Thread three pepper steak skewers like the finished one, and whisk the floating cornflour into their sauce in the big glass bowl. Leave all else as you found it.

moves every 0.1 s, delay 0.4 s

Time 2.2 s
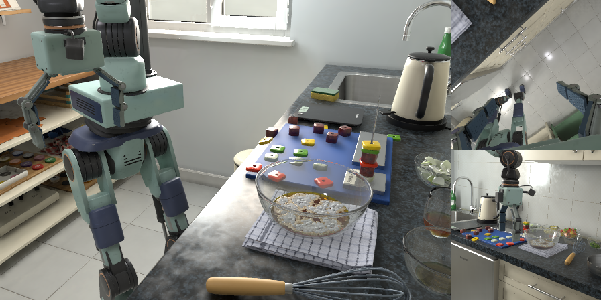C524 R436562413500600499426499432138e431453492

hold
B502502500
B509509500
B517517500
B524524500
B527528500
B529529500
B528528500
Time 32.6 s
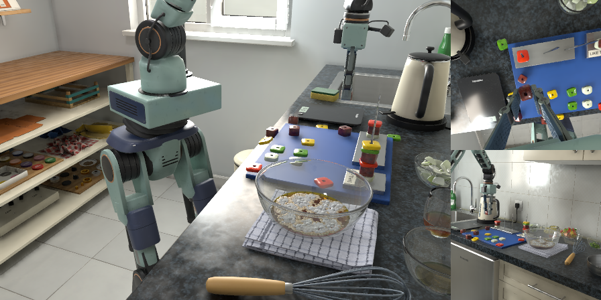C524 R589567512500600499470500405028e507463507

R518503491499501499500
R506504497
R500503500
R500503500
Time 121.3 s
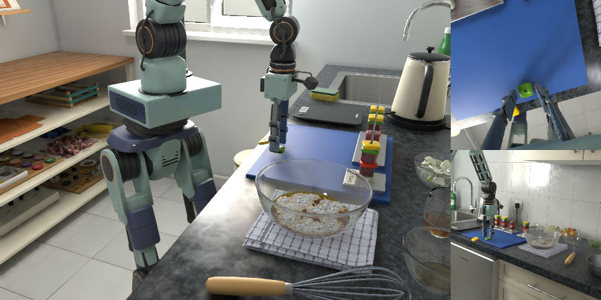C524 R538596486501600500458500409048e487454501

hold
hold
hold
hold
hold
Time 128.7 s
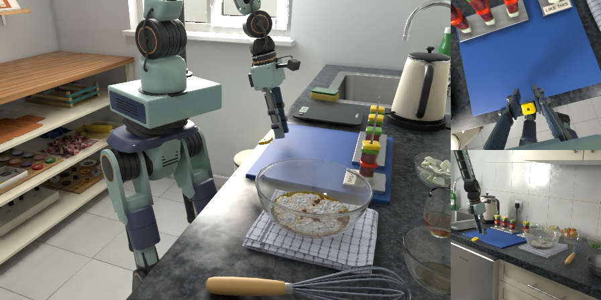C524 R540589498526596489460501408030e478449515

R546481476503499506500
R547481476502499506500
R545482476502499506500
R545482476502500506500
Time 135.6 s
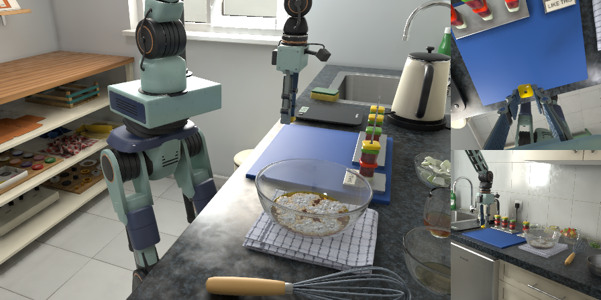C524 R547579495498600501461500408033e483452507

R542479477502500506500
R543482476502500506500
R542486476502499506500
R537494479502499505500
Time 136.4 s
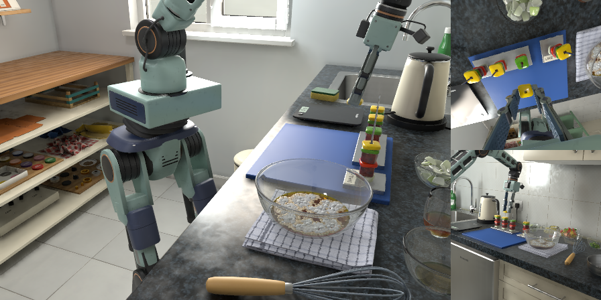C524 R584560474478597508462500407033e515477490

R500503500
hold
hold
hold
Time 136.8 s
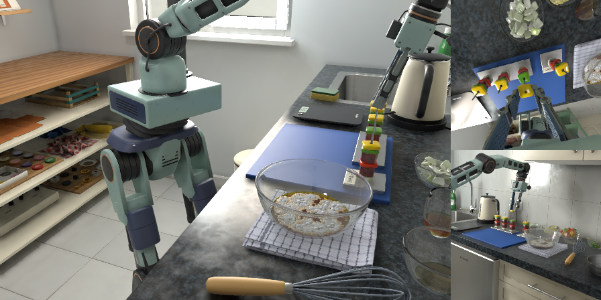C524 R594561468474596510462500407033e528494489

R500506500
R499512500
R499516500
R500518500
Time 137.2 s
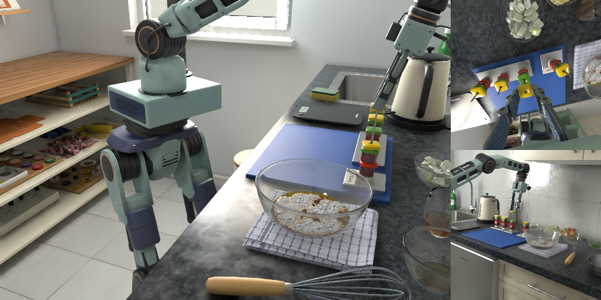C524 R594561468475596509462499407033e528494489

R500523500
R500524500
R500515500
R500506501500500500515
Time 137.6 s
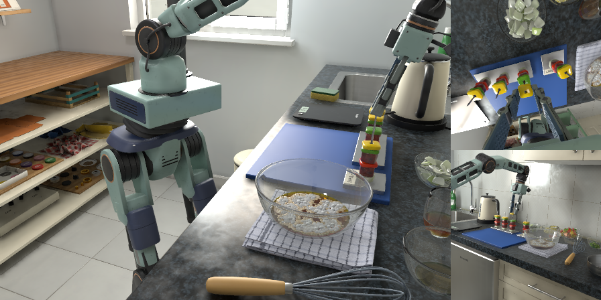C524 R593566468475596509462499407033e528494488

R500502500
R501502500
hold
R500500500
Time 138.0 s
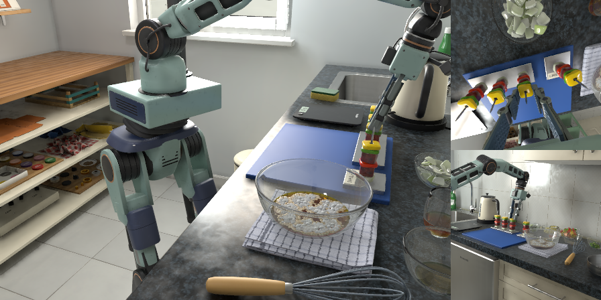C524 R593575468474596509462499407033e528495487

hold
hold
R486497506e486481495
R471494509500500499500e471462495
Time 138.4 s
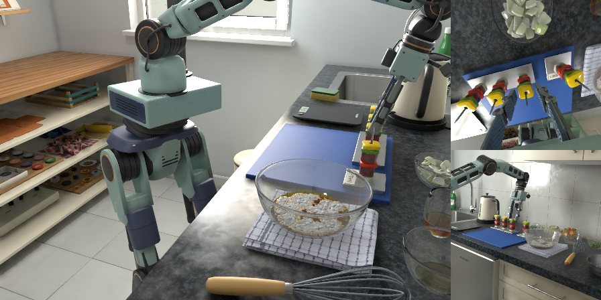C524 R593575468474596509462499407048e528496487

R461492498499500495500e459452495
R459493483498499491500
R464493469497498488500
R468493460497498487500
R471494458497498487500
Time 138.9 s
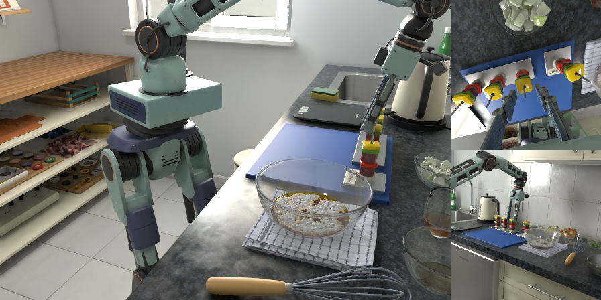C524 R588574470475596509462499407048e522488486

R472496457496498486512
R471496456496498486500
R471497457496498486500
R472500458496498486500
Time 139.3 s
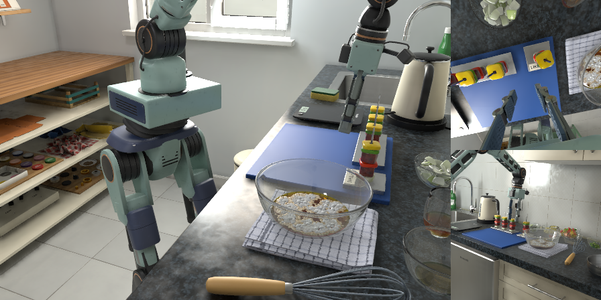C524 R571571458492600504465501406048e501469484

R471501456496498486500
R472501457496498486500
R471502457496498486500
R471502457496498485500e456509479
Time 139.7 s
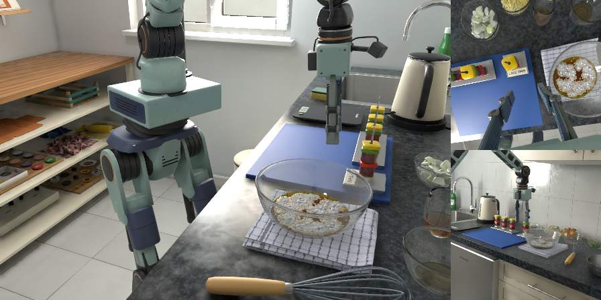C524 R558570439513599498468502405060e483461483

R471502455496498485500
R471501456496498486500
R471501457495498486500
R471501457495498485500
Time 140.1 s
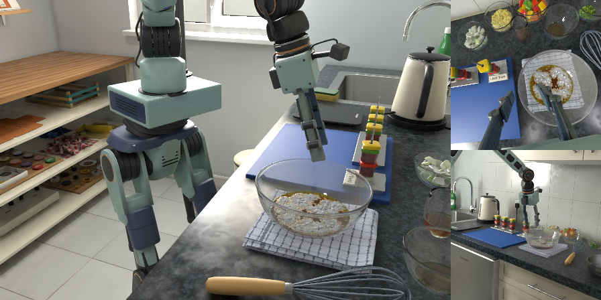C524 R545570421534594493472503404060e467461478

R471501457496498485500
R471502457496498485500
R472502457496498485500
R471506456496498485500
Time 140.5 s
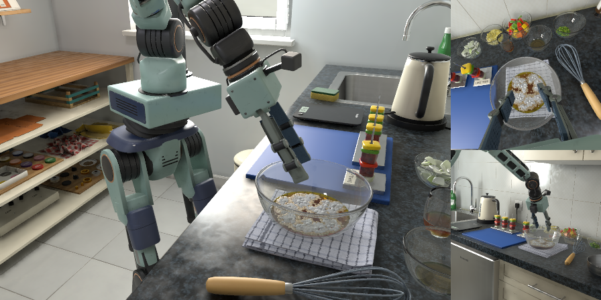C524 R532571401554583488476502403060e446469468

R472511458496498486500
R474520461497499490500
R476528465
R482530474499500499500
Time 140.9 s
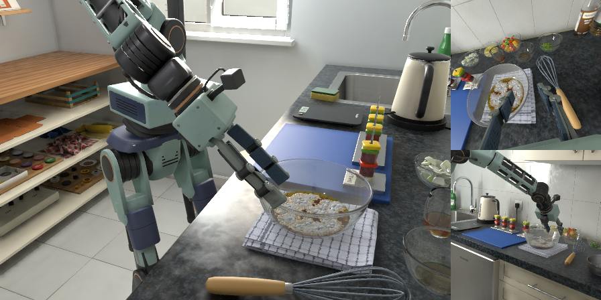C524 R519572382572568486480501402060e425487458

R487529481
R493520489
R499508496
R500502500
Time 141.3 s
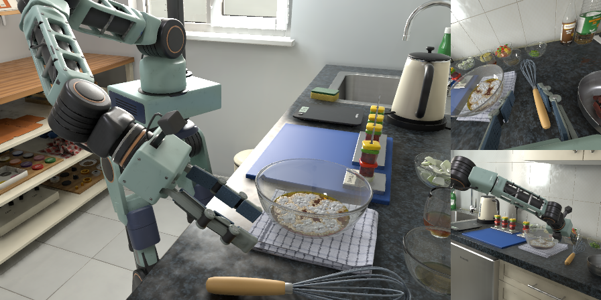C524 R507580365581557486482500402060e417510451

hold
hold
hold
R507511502500499500485
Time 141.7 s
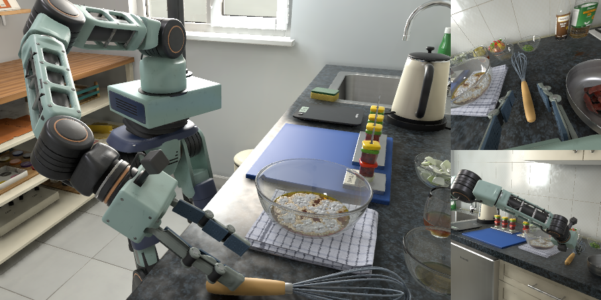C524 R503589360581556486483500402060e419519447

R512522503500497500500
R511526502
R507523501
R503515501
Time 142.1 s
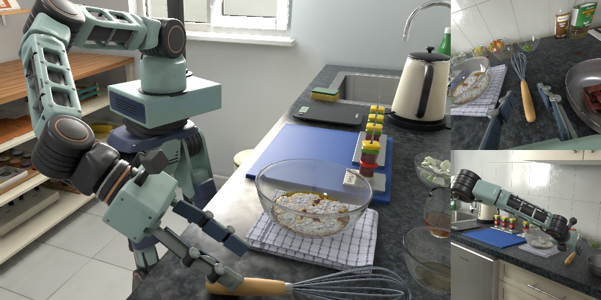C524 R503589360581557485482500402060e419518448

hold
hold
R500500499500500500475
hold
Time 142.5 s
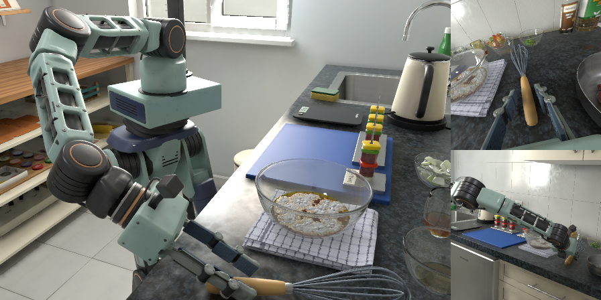C524 R507599361581557487485500401045e421525445

hold
hold
hold
hold
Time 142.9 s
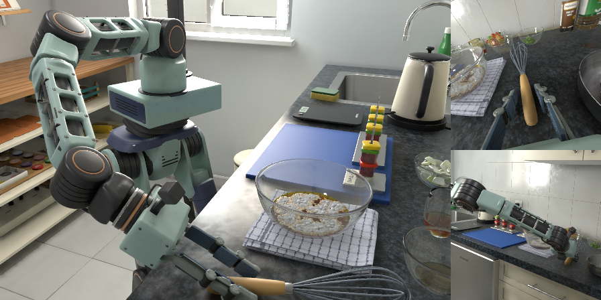C524 R507600361581557487485500401045e422526445

R500497501500500501500
R500484501500500503496
R500470501500500505500
R499458504501500509500
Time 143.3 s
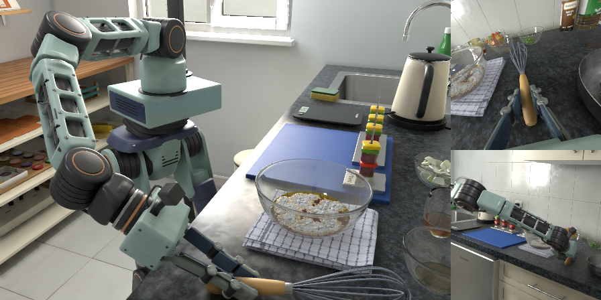C524 R507601360581557487485500401023e422526445

R499453507502499511500
R500450509502499513500
R501452511503500514500
R502452514503500515500
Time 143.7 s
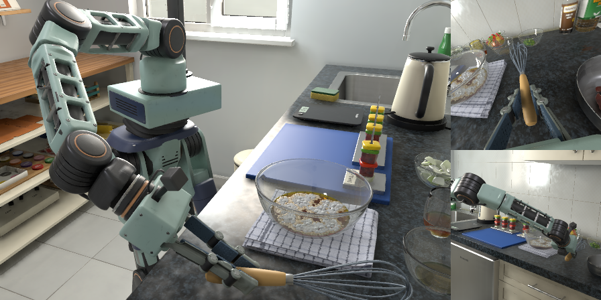C524 R507594361579560487485499401023e422519446

R502454517502499515500
R503456520502499516500
R503458522503500517500
R505462524503500517500
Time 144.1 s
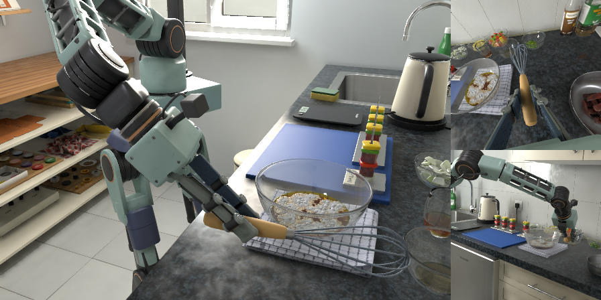C524 R507572365566574489485499401023e431496451

R507465526503500517500
R508467528503500518500
R508470529503499518500
R509474531503499517500
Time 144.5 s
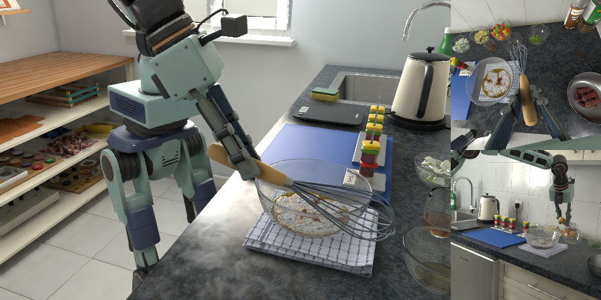C524 R508553373546588492485499401023e444478459

R510477533503500517500
R511480535503500518500
R511482535503500518500e525497507
R511486532503500515500
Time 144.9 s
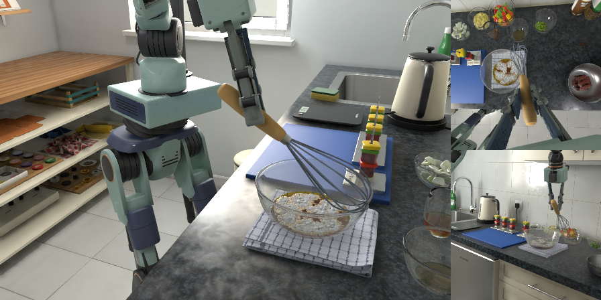C524 R512538385522598496485499401023e457469467

R509490526502499512500
R505495516502499507500
R502498507501500503500
hold
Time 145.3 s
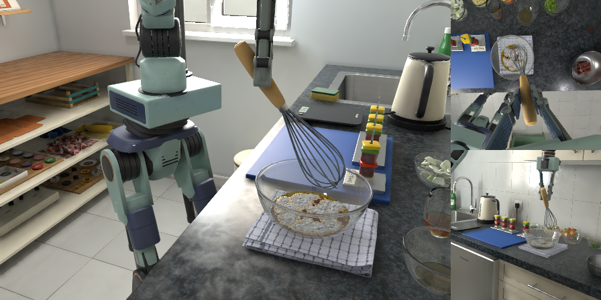C524 R517528400495600499485499401023e469465472

hold
hold
R498514500500500499500
R496529500500500498500
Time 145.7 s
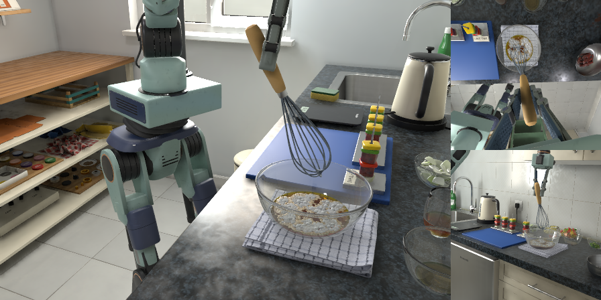C524 R519525408483599501485499401023e474465474

R494538500500500497500
R493541500500500497500
R496535500500500498500
R499527501
